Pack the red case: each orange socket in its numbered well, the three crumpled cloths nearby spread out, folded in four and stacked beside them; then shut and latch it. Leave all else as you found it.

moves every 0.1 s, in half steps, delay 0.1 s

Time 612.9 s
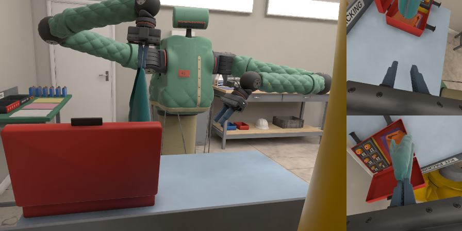C513 R476507475495597475600506501003e370474548 L553564509435573479467498594030e694528591

R542448522496504496500 L566498500492524523500e529538557
R540456520496504496500 L558498497492522523500
R540462520496504496500e530476481 L551496496492520523500
R548476524496504498500e534474477 L540498498494516522500
R556488529496502498500 L532500499496510520500
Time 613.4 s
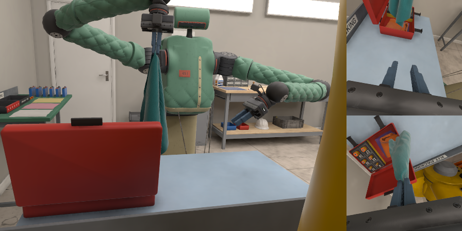C513 R488497481497596472600503497003e375468545 L568564508418557488486500599030e700537606

R564498530 L524500498496506518500
R569506532 L518500498497504516500
R569512534500502498500 L514500499499502516500
R569512534498502498500e553484465 L514500499499502516500
R567510534e555482467 L514500499499502516500
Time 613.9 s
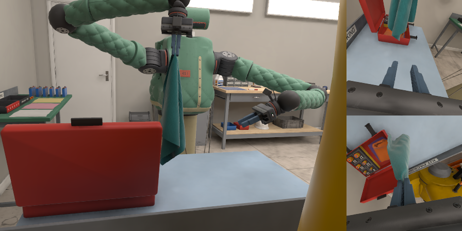C513 R507499489498595470600501496003e387463537 L573565507410543491490500599030e701546612

R565508532e557486465 L514498499499502516500
R565512532500502498500e557490465 L514500499498502518500
R565510532498502498500 L514498497499502516500
R560510529 L512500499499502514500
R552508527 L510498499497502514500
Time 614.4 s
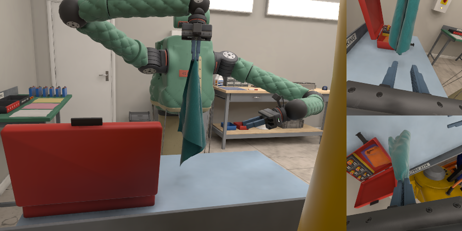C513 R525503496498595469600501496003e401458530 L578565506405529492492500600030e700553616

R536506521500502498500 L508500501497502510500
R521500514 L504498500499502506500
R507498509
hold
hold
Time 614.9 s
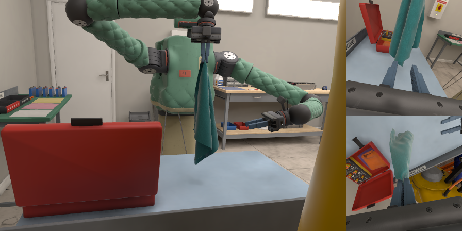C513 R531504499498595469600500495003e406458528 L579565506403524493493500600030e699557617

hold
hold
hold
hold
hold
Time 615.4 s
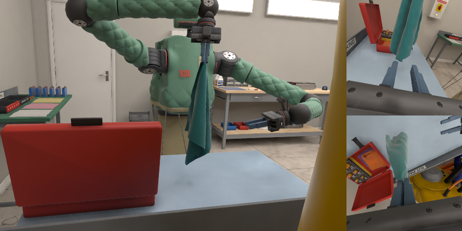C513 R531504499498595469600500495003e406458527 L579565506403524493493500600030e699557617

hold
hold
R494498501 L496496502e495498488
R492498499 L492496501
R492498499
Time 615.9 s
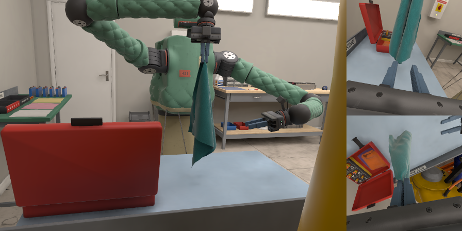C513 R530504499498595469600500495003e405458528 L579565505403524493493500600030e699556617

R494498501
hold
hold
hold
hold
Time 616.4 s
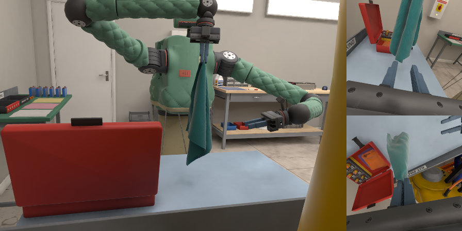C513 R530504499498595469600500495003e405458528 L579565505403524493493500600030e699556617

hold
hold
hold
hold
hold
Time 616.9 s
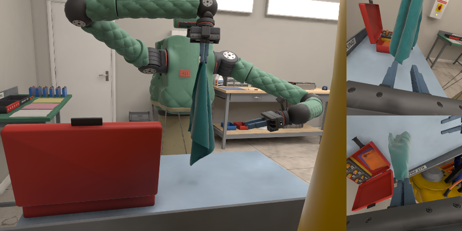C513 R530504499498595469600500495003e405458528 L579565505403524493493500600030e699556617

hold
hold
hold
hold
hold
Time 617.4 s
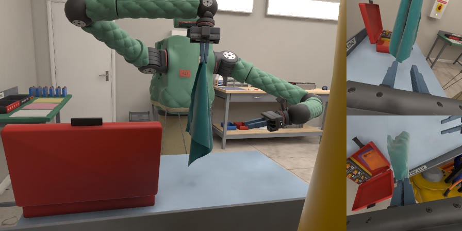C513 R530504499498595469600500495003e405458528 L579565505403524493493500600030e699556617

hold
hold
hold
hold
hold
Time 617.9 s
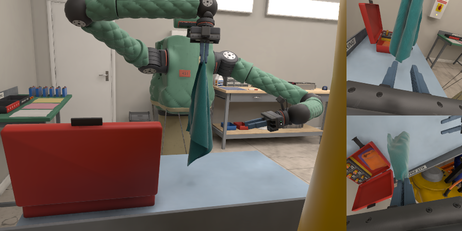C513 R530504499498595469600500495003e405458528 L579565505403524493493500600030e699556617

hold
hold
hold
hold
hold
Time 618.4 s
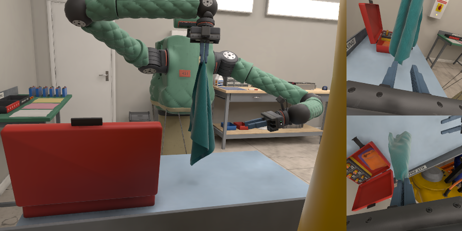C513 R530504499498595469600500495003e405458528 L579565505403524493493500600030e699556617

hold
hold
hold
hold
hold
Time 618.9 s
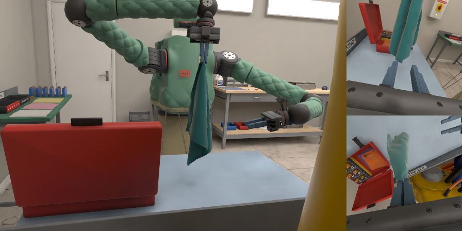C513 R530504499498595469600500495003e405458528 L579565505403524493493500600030e699556617

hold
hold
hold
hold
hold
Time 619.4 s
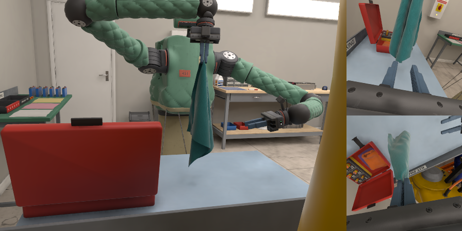C513 R530504499498595469600500495003e405458528 L579565505403524493493500600030e699556617

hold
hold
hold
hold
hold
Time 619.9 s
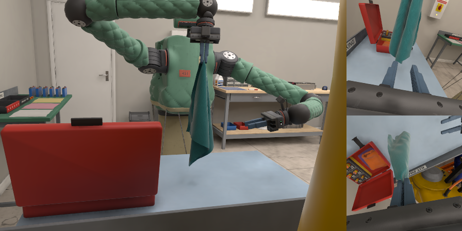C513 R530504499498595469600500495003e405458528 L579565505403524493493500600030e699556617

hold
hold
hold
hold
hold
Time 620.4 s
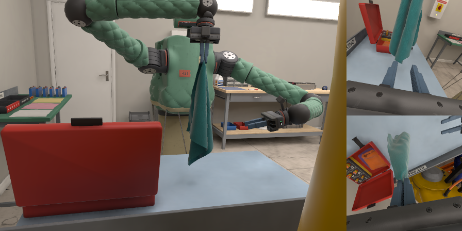C513 R530504499498595469600500495003e405458528 L579565505403524493493500600030e699556617

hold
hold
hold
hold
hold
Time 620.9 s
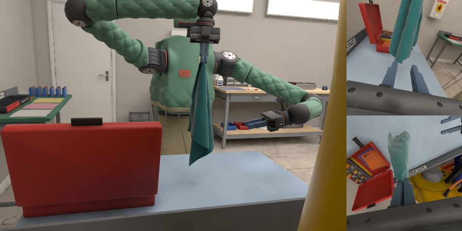C513 R530504499498595469600500495003e405458528 L579565505403524493493500600030e699556617

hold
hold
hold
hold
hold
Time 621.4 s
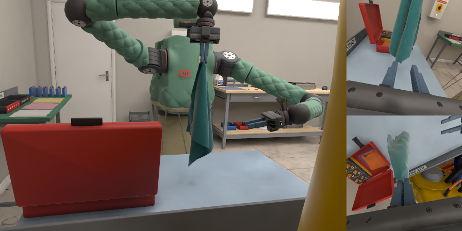C513 R530504499498595469600500495003e405458528 L579565505403524493493500600030e699556617

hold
R498498504498496500500
R498498504498490500500
R495496506500484500500
R495496506500476500500
R495498508500470500500e488518499
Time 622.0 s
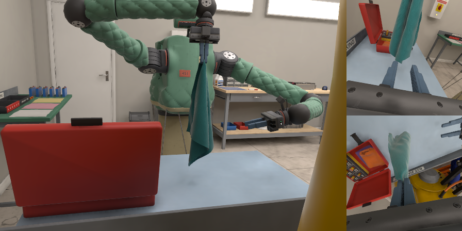C513 R530504500502595469600500507003e403459528 L579565506403524493493500600030e699556617

R495498508500468500500e488516501
R497498510500466498500e488522499
R497498510500466498500e486522499
R497498510500466500500
R497496510500466500500
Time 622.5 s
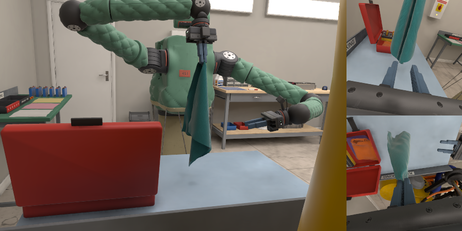C513 R530504502511595471593500538003e398463530 L579565506403524493493500600030e699556617

R497496510500464500500
R495498508500466500500
R497498510500466500500
R497496510500466500500
R497496510500464500500
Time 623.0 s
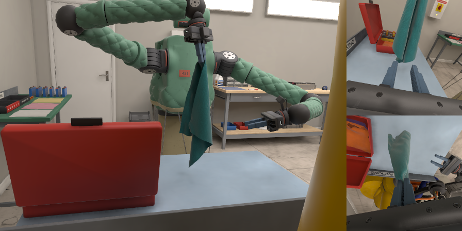C513 R529504504520595477573501568003e394468530 L579565505403524493493500600030e699556617

R497498510502464500500
R497498512502466498500e494516499
R497498512500468498500e494514499
R495496512498466500500
R495498510500466500500
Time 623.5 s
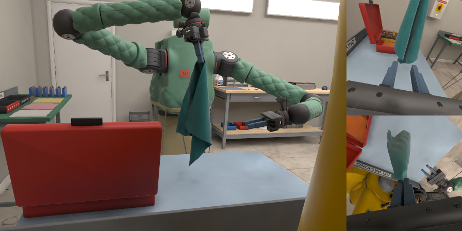C513 R529504506527595484551501586003e391471531 L578565505403524493493500600030e699556617

R497498510500466500500
R497498510500466500500
R497496512500466500500
R497496512500466500500
R497498512500466500500
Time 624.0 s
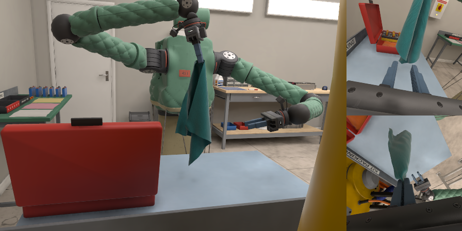C513 R528504508530595494518501598003e389476531 L578565505403524493493500600030e699556617

R497498510500468500500
R497498508500480500500e507506495
R500498504500492500500e507502495
R500496504
hold
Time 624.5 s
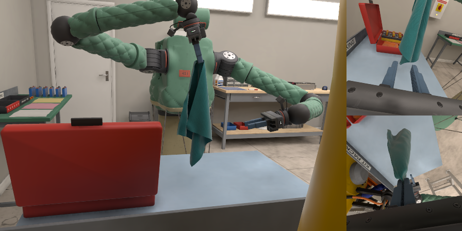C513 R528504509531595498505500600003e389477530 L578565505403524493493500600030e699556617

hold
hold
hold
R500496502
hold
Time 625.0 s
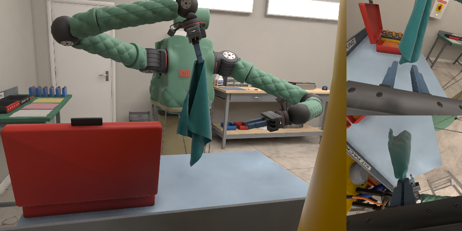C513 R528504509531595498505500600003e390477530 L578565505403524493493500600030e699556617

hold
hold
R497498508500486500500
R497498510500470500500
R499498510500466500500
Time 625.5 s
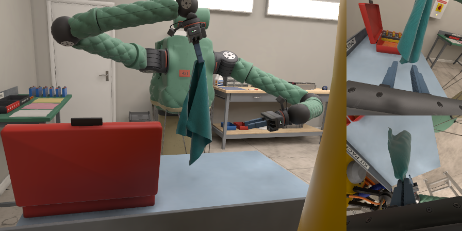C513 R528504510531595501495501600003e390478530 L579565506403524493493500600030e699556617

R499498510500466500500
R497498512500466500500
R497496512500466500500
R497496512500466500500e513510489
R497498512500464500500
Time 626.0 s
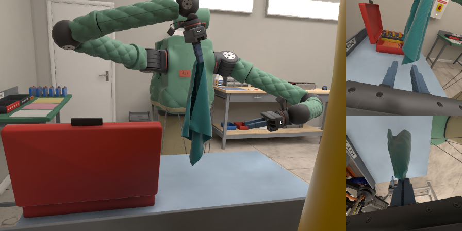C513 R528504512528595512460501592003e392481528 L578565505403524493493500600030e699556617

R497498512500464500500
R497496510500466500500
R497496510502466500500
R497498512500466500500
R495498512500466500500
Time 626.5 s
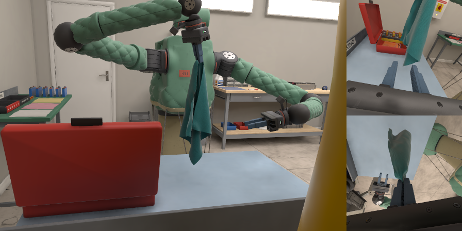C513 R528504514524595520435500576003e395484525 L579565505403524493493500600030e699556617

R495498510500466500500e519506488
R495498510500466502500
R495496512500466502500
R497496510500468500500
R497498508500474500500
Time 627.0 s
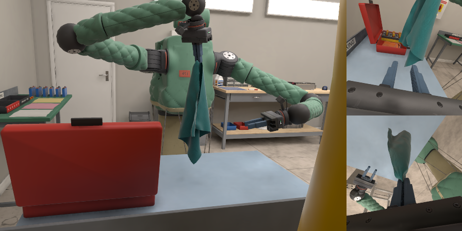C513 R527504517515595526414500550003e398485523 L579565505403524493493500600030e699556617

R495498508500480500500
R495498506500486500500
hold
hold
hold
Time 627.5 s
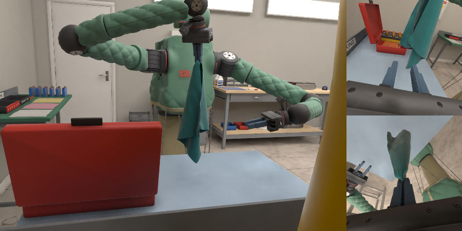C513 R527504517513595528410500543003e400486522 L579565505403524493493500600030e699556617

hold
hold
hold
hold
hold
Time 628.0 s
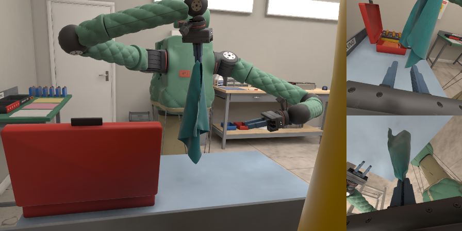C513 R527504517513595528410500543003e400486522 L579565505403524493493500600030e699556617

hold
hold
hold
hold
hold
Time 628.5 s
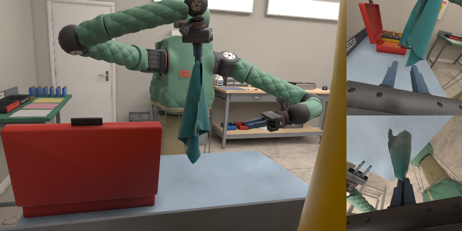C513 R527504517513595528410500543003e400486522 L579565505403524493493500600030e699556617

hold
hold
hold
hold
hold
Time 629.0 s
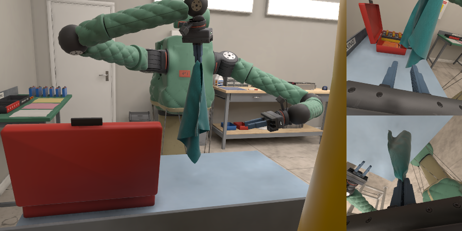C513 R527504517513595528410500543003e400486522 L579565505403524493493500600030e699556617

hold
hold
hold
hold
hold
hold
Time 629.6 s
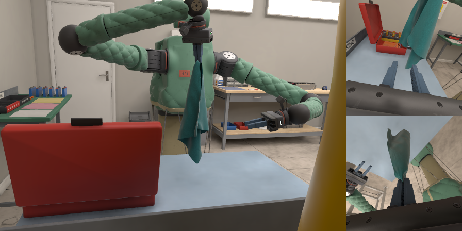C513 R527504517513595528410500543003e400486522 L579565505403524493493500600030e699556617

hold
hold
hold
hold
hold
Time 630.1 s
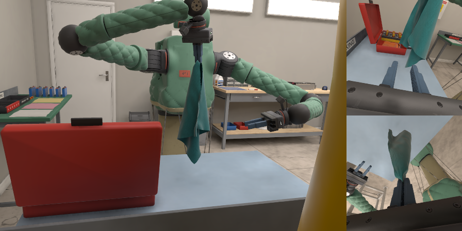C513 R527504517513595528410500543003e400486522 L579565505403524493493500600030e699556617

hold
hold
R498496502500504500500
R498496502500510500500
R496498500500518500500
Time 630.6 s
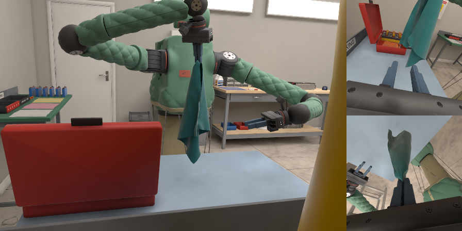C513 R527504517514595527412500547003e399486522 L579565505403524493493500600030e699556617

R496498498500526500500
R496496498500532498500e485496509
R494496495498536498500
R494496495498538500500
R496498496500538500500
